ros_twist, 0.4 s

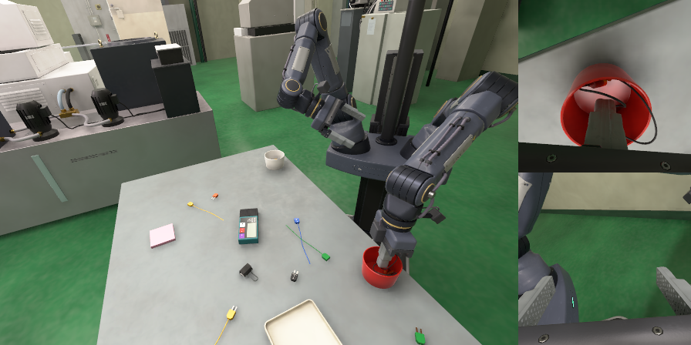R 386 -103 286, -7 89 -45, 94 -10 -33, 110. L 641 27 53, 13 -4 -99, 92 38 10, 0. Base. Camera 1113 -42 601, -74 -40 -54, -43 90 -8

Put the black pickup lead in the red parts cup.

right_twist: {linear: {x: 0.000, y: 0.000, z: 0.000}, angular: {x: 0.00, y: 0.00, z: 0.00}}
right_gripper: {position: 0.110}
left_twist: {linear: {x: -0.003, y: -0.037, z: -0.010}, angular: {x: -0.04, y: 0.14, z: -1.06}}
left_gripper: {position: 0.000}
cmd_vel: {linear: {x: 0.000, y: 0.000}, angular: {z: 0.000}}
